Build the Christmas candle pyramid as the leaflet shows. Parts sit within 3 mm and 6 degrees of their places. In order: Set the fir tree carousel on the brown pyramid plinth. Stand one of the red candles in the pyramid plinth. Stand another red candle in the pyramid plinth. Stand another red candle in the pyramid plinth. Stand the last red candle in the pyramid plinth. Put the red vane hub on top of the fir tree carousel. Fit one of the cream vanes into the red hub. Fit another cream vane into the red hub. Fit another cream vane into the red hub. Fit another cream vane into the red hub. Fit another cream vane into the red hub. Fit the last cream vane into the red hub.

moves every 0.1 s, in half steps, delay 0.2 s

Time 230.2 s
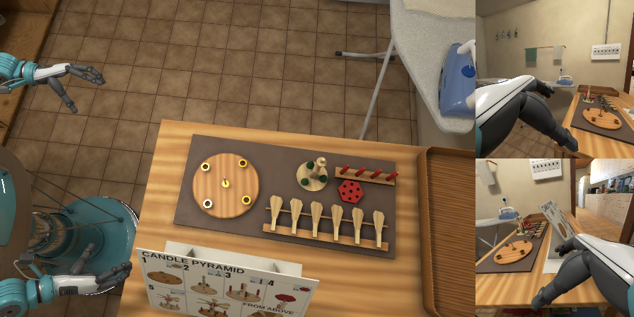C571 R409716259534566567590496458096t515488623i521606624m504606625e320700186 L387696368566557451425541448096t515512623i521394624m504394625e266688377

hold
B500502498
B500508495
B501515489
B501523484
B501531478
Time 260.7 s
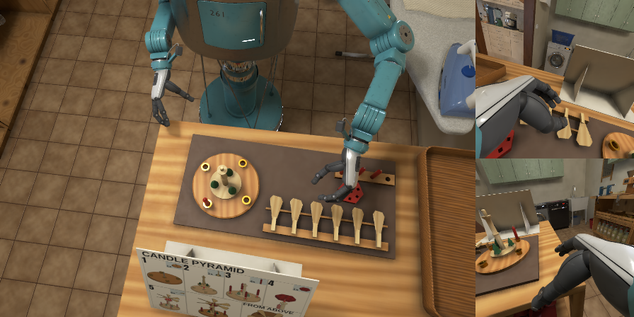C571 R445733374556566450436496423096t515488623i521606624m504606625e434720489 L554715305427562471460497592031t515476624i524430625m507430625e606693407

L605504552503478493500
L607504551503480493500e548430566
L609504551503480493500e545412558
L604504550503478493500e538390545
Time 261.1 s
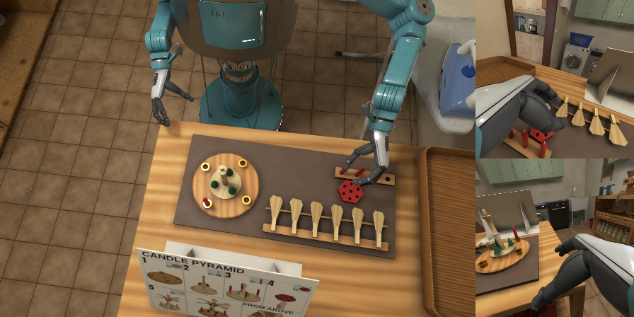C571 R445733374556566450436496423096t515488623i521606624m504606625e434720489 L577716316436566460446498584031t515476624i524430625m507430625e619684423

L584504540503482495500e524384517
L561504530502488498500e508384498
L555506527502488498500e500404492
L550512524504488497500
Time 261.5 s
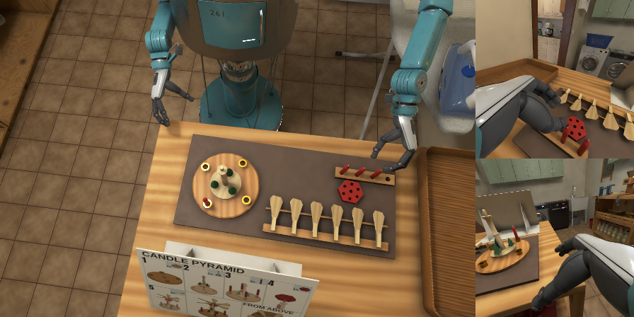C571 R445733374556566450436496423096t515488623i521606624m504606625e434720489 L596717324444569454436499576031t515476624i524430625m507430625e627662432

L539526512502490498500
L523542501502492498500
L502544491
L494532489
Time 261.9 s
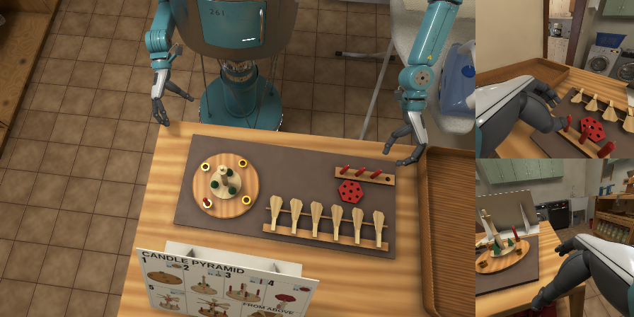C571 R445733374556566450436496423096t515488623i521606624m504606625e434719489 L607720329449570450430500571031t515476624i524430625m507430625e627651431

L494516493
hold
hold
hold
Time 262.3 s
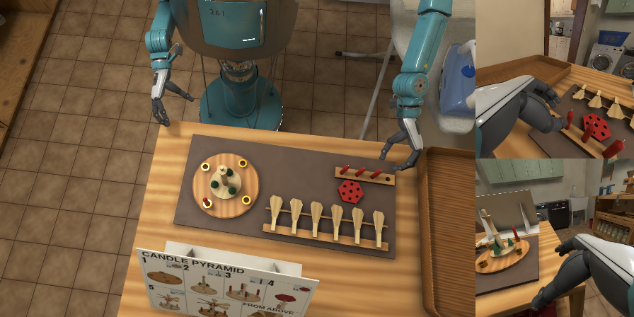C571 R445733374556566450436496423096t515488623i521606624m504606625e434719489 L607727327451571450429500570031t515476624i524430625m507430625e626663432

hold
L493510493
L485520487498498500500t500498500i500502500m500502500
L480524484t500496500m500501500
L482524483t500498500m500502500
L485522485t500498500
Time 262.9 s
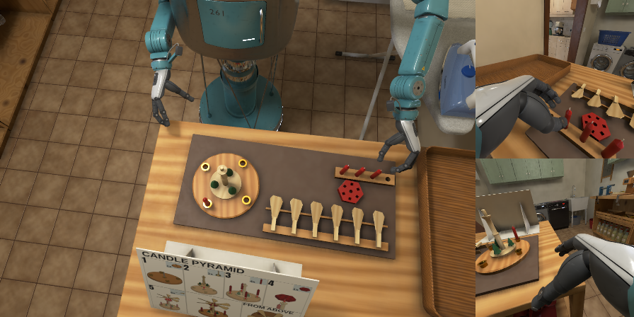C571 R445733374556566450436496423096t515488623i521606624m504606625e435719489 L606728326451571450429500570031t515476624i524430625m507430625e626668432

L487520486t500494498i499503499m499503499
L490512490t500496500i500505500m500504500
L495506495m500504500
Lt500499501m500503501
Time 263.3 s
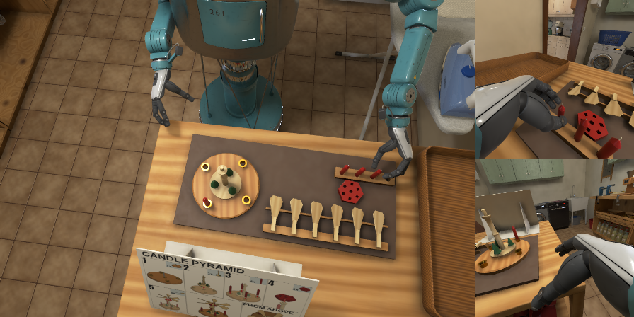C571 R445733374556566450436496423096t515488623i521606624m504606625e435719489 L602734322451570449428500569025t515472624i524433625m507433625e623677431

Lt500497500i500504500m500504500
L500500500t500496500i500505500m500505500
Lt500496500m500505500
Lt500496500i500505500m500505500
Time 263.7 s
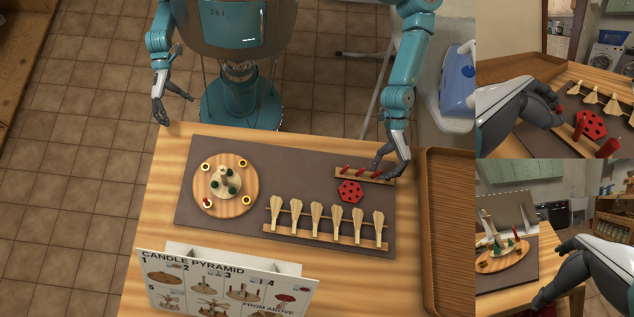C571 R445733374556566450436496423096t515488623i521606624m504606625e435719489 L601735322451570449428500569018t515469624i524437625m506436625e623678430

Lt500501500i500505500m500505500
Lt500499500i500502500m500501500
Lt500494498i499501499m500502499
Lt501487496i499502498m499503498
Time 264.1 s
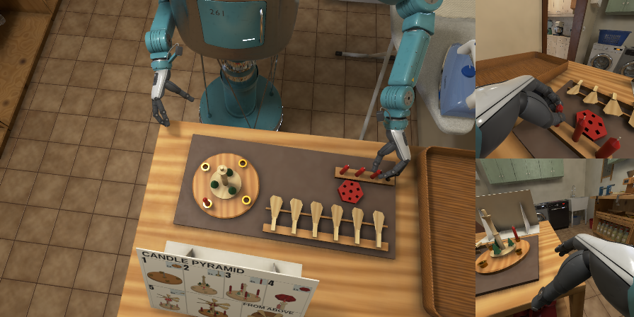C571 R445733374556566450436496423096t515488623i521606624m504606625e435719489 L601735322451570449428500569010t515466625i524442626m507441626e623678430

Lt501485495i498504498m499505497
L500496500i499505498m499506497
L500474500i499506498
L498448500
